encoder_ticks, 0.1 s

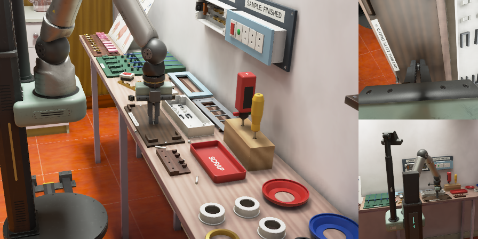R joints 54 25 4 119 -3 36 -129, 315 -339 20, 0 0 -100, 99 -15 0, 8. Torso joints 410. Base. Camera -43 -1648 619, 29 87 -40, 95 -31 3
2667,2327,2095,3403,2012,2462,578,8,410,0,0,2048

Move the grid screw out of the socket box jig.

2667,2316,2097,3403,2013,2473,578,0,410,0,0,2048
